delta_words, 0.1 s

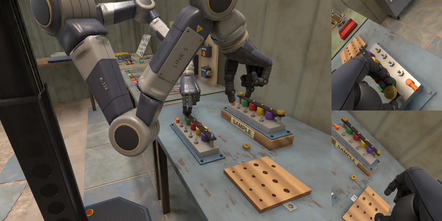R 172 173 456, 0 100 0, 88 0 48, 23, tips 15 21 124, 15 73 125, 7 44 74, -10 40 66, -21 39 59. L 67 341 764, 0 100 1, -6 -1 100, 29, tips 15 -25 124, 24 -69 125, 6 -69 126, -10 -41 61, -22 -40 55. Base. Camera 425, -2 41 91, 100 5 0

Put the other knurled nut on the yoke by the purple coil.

R right 0 tipaway 0 close 1t500500500m500500499r500500500l500500500 L up 1 ccw 23 open 1t500500500i500500500m500500500r500500502l500500501 B500500500
